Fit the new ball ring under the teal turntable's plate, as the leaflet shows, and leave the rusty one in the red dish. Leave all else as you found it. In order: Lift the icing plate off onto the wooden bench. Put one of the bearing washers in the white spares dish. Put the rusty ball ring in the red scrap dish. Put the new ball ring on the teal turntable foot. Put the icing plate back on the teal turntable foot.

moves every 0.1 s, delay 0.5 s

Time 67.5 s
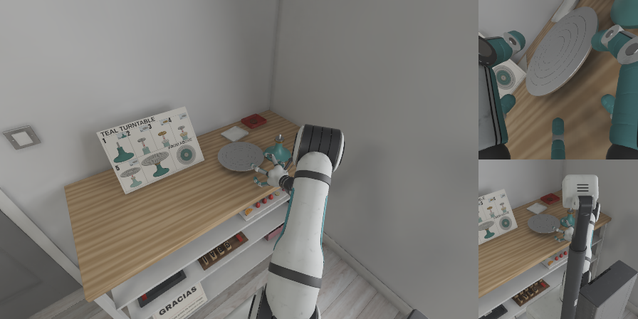C539 R528678451448516584498598480118t500433647i564479647m539555647r460554647l436479647e544578353

hold
R500499499
hold
hold
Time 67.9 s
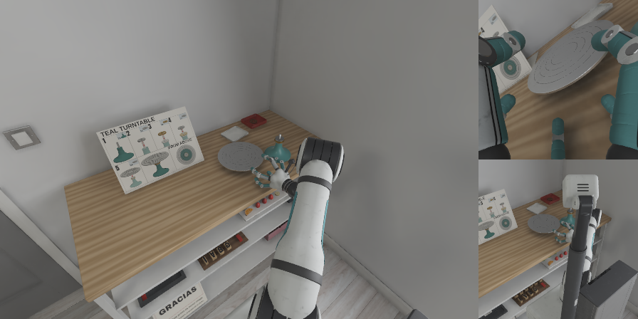C540 R526679454441506580503600496118t500433647i564479647m539555647r460554647l436479647e545587356

hold
R499498498
R498498497
hold
hold
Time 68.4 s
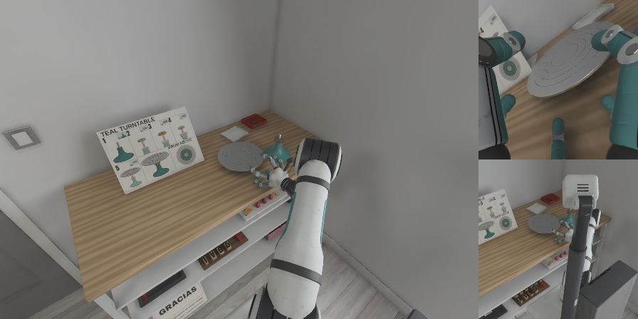C539 R525679455441506580503600495118t500433647i564479647m539555647r460554647l436479647e545587357

R500498499
hold
Rt500523500i508497500l492497500
Rt500518504
Rt500513505i507498500l492497500
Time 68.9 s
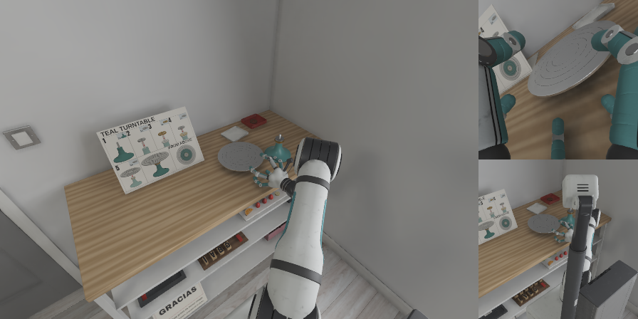C539 R525679455441506580503600495118t500433647i564479647m539555647r460554647l436479647e545587357

Rt500524497i506498500l494498500
Rt500534488i506498500l494498500
Rt500534486i506498500l494498500
Rt500526487i505498500l495499500
Rt500521489l497499500
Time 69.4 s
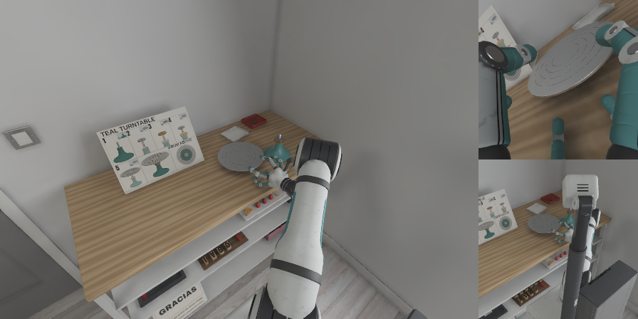C539 R525679455441506580503600495107t500450649i570477647m539555647r460554647l430477647e545587357

Rt500519489
Rt500517488
Rt500516487
Rt500515486
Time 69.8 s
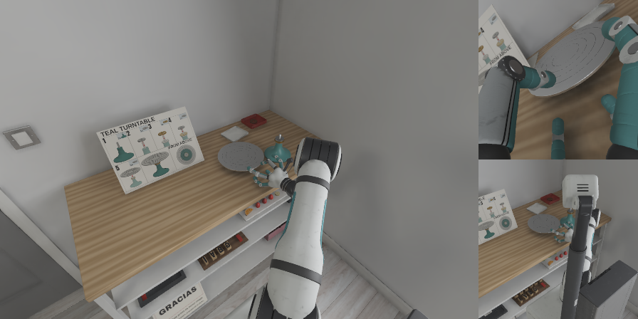C539 R525679455441506580503600495081t500489637i578475647m539555647r460554647l422474647e545587357

Rt500514486
R498499501t500512487
R495499504t500507492
R490499511
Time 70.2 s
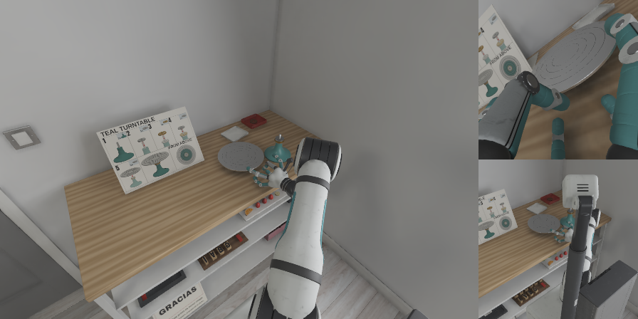C539 R525679455441506580503600495082t500512622i580474647m539555647r460554647l420474647e545587357

R485498519
R480498525501500500500t500500499
R477498529t500500497
R477499528t500500495
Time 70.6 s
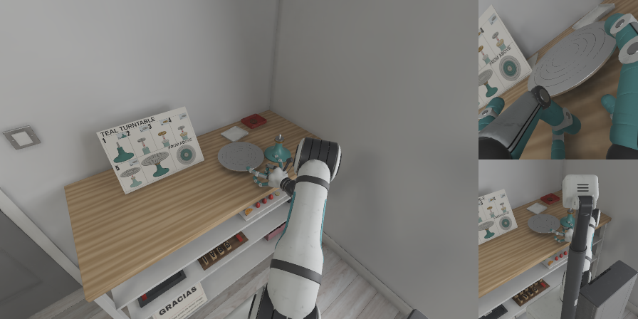C539 R524679456441506580503600495092t500528606i580474647m539555647r460554647l420474647e544587357

R480499526
R484499520
R489500513
R494501506
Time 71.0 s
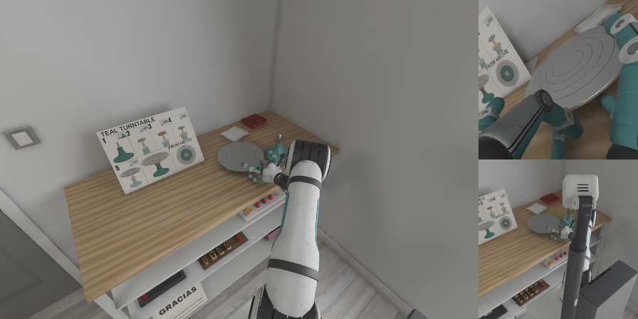C540 R516679467440505580503600496092t500528604i580474647m539555647r460554647l420474647e538592360

hold
Rt500499500
hold
hold
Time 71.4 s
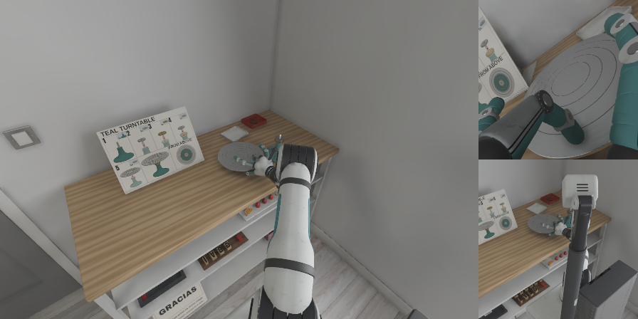C540 R509679476440505580503600496093t500529600i580474647m539555647r460554647l420474647e534597363

Rm490486500r511486500
Rm492488501r509488501
Rt500501500m492489501r508489501
Rm493491502r506491502
Rt500501497m494490501r506490501
Rt500500495m494488501r506488501
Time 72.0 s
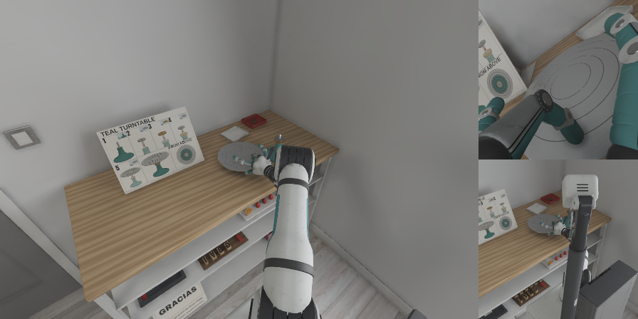C540 R509680477441505580503600496091t500527600i580474647m539554647r461554647l420474647e533597363

Rt500499496r505488500
hold
Rt500500493m497490499r503490499
hold
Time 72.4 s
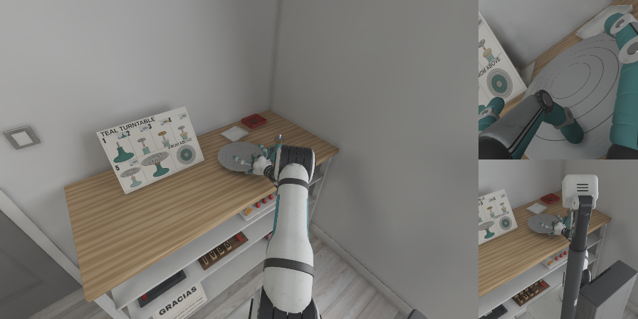C540 R509680477441506580503600496076t500527601i580474647m531546649r468545649l420474647e533597363

hold
hold
hold
hold
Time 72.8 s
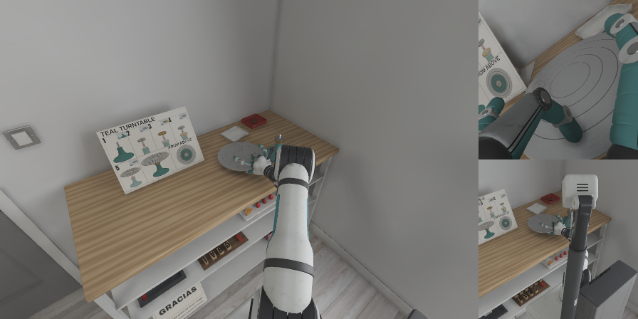C540 R509680477441506580504600495071t500525600i580474647m530543650r470543650l420474647e533597363

R500496499
hold
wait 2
R500497499
R500496499502500501500
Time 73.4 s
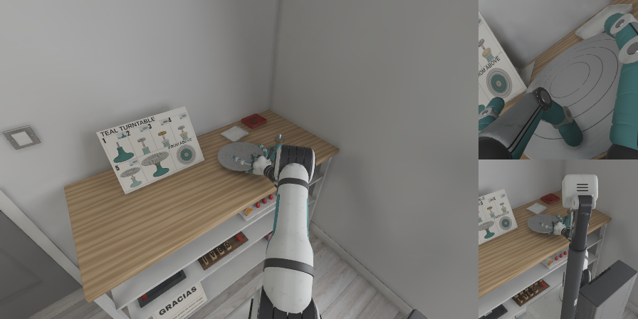C540 R509680477441506580504600495071t500524597i580474647m530543650r470543650l420474647e533597363

R501495498503500502500
R501494497503500502500
R501492497504500503500
R501489497505500504500
R501484497505500504500t500504499
R501478497505500503500t500506495
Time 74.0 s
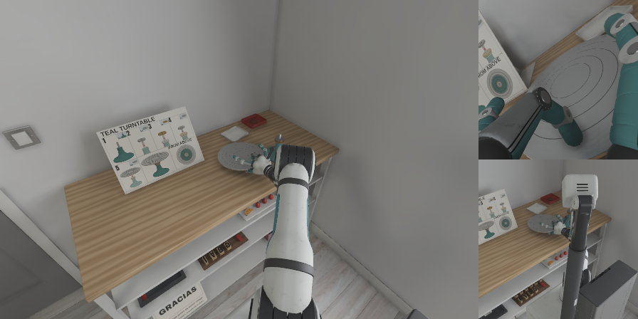C540 R509679477441505580503600496072t500524597i580474647m530545650r469544650l420474647e533597363

R501475497505500503500t500507490
R501478497505500504500t500505486
R500484499
R500491499t500501491
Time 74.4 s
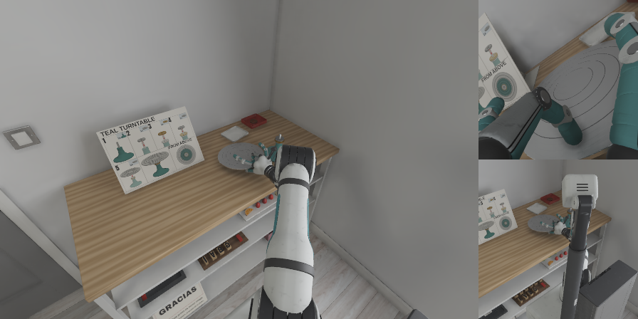C540 R510676476441500580500600500077t500524598i580474647m530549650r469549650l420474647e534596362

R500494499
R500495498503500502500
hold
hold
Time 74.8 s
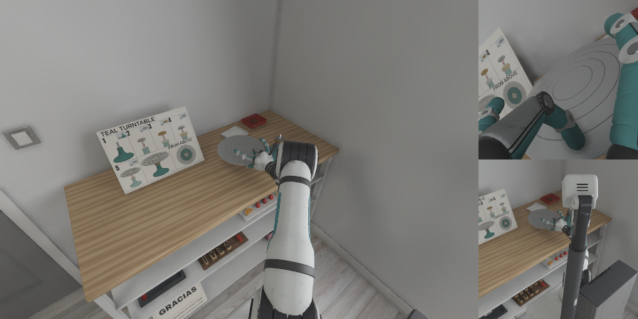C540 R510668475441495580497600504080t500528592i580474647m530549650r470549650l420474647e534592361

hold
hold
R499498499
hold
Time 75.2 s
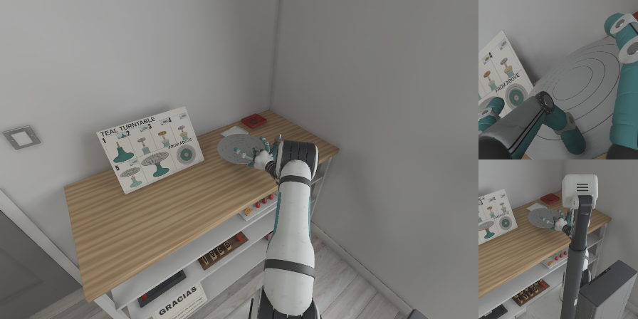C540 R510667475441493580496600505079t500527591i580474647m530549650r470549650l420474647e534592361

hold
R500497498
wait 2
R500494499
R500489499
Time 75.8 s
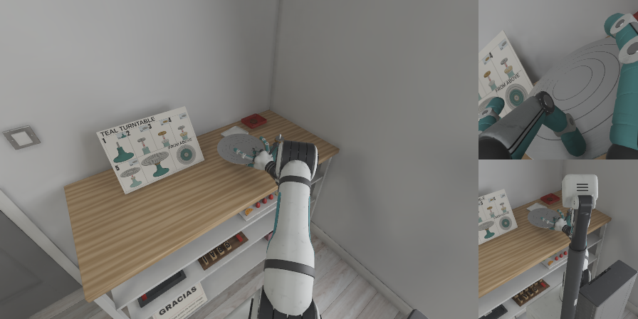C540 R510667475441493580496600505079t500528590i580474647m530549650r470549650l420474647e534592361

R501482499
R504476499
R512470501
R520468504
R529472507
R536479508501500500500
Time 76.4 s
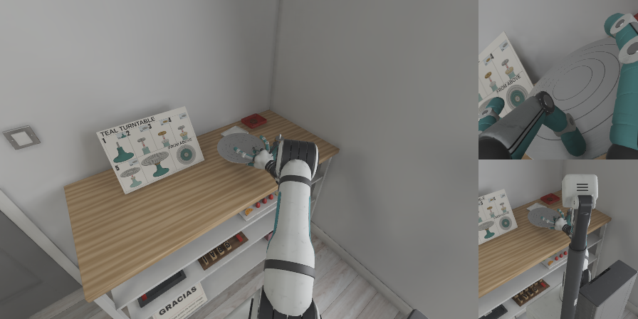C540 R510664475441493580496600505079t500528590i580474647m530549650r470549650l420474647e534590360

R539483509
R540483509501500500500
R540484509
R540484509500500500500
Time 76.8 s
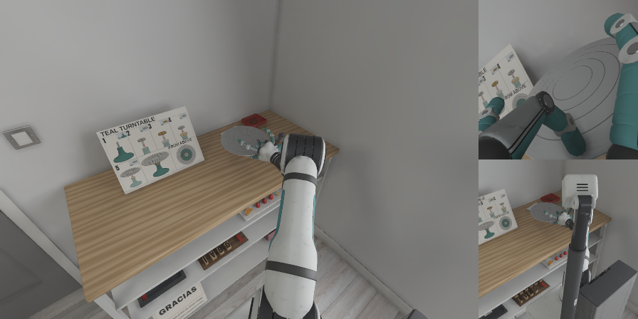C540 R518653477441493580496600505079t500528590i580474647m530549650r469549650l420474647e537584358

R539485509
R539484509
R537486508501501500500
R534487507
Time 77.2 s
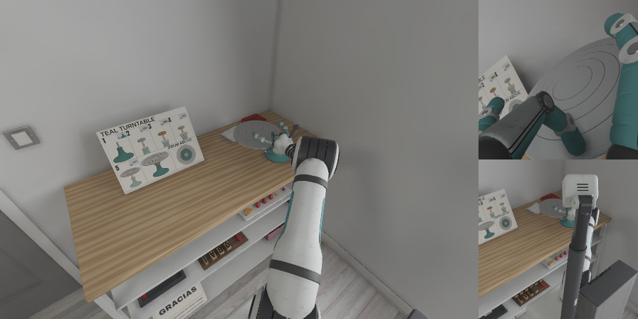C540 R536647482440495580497600504079t500528590i580474647m530549650r469549650l420474647e545587356

R527491505
R519495504501500501500
R511499502
R504502500
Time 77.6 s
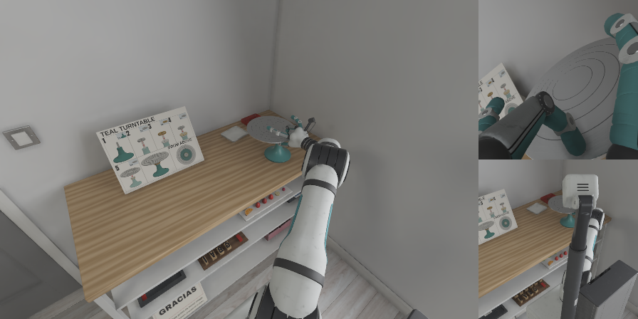C540 R552642486440497580499600502079t500527590i580474647m530549650r470548650l420474647e552593355

R500501498
hold
hold
hold
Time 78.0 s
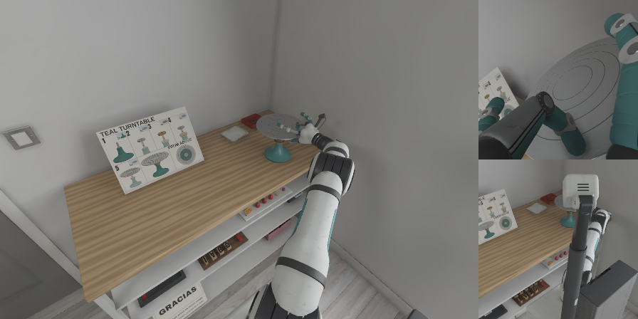C540 R561641489440499580499600501079t500527590i580474647m530548650r470548650l420474647e556599355

R500500499
R499502499
R499504498501500501500
R499504498
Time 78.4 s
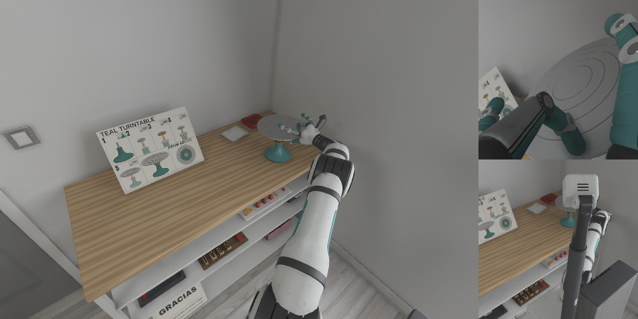C540 R561642488440498580499600501079t500527590i580474647m530549650r470548650l420474647e556600356

R500505498
R500505498
R500507498
R499509499
R499508499501500501500
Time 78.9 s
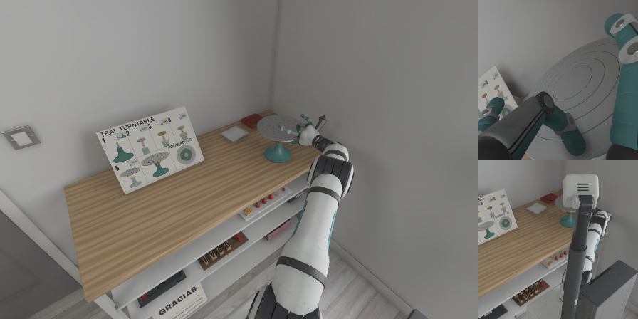C540 R561644489440499580499600501079t500527590i580474647m530549650r470548650l420474647e556602356

R499505499501500500500
R499501499501500500500
hold
R499498498501500501500
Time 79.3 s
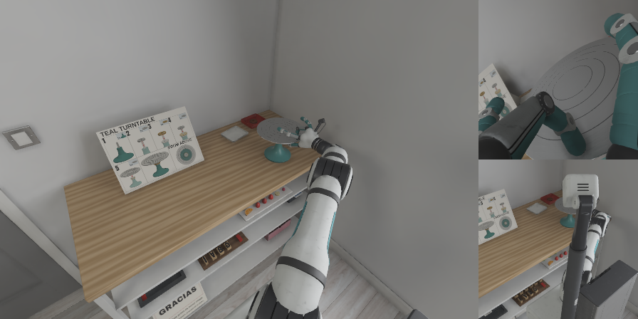C540 R561648489440499580499600501079t500527590i580474647m530549650r470548650l420474647e556605357

hold
hold
Rt500499511i502500501m507510500r493510500l498499501
Rt500490531m506508501r494508501
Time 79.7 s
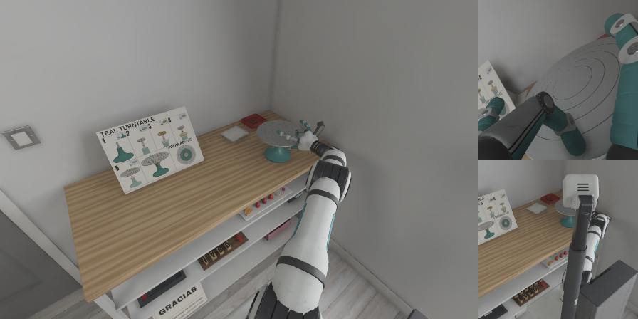C540 R561651489440500580500600500078t500528590i580474647m530548650r470548650l420474647e556607357

Rt500486533i503499500m507510500r493510500l497499500
Rt500489514i504499499m507508499r493509499l496499499
Rt500488507m506507499r494508499
R500500499498500499500t500478519m504504500r496504500
Rt500474524m504504500r496504500
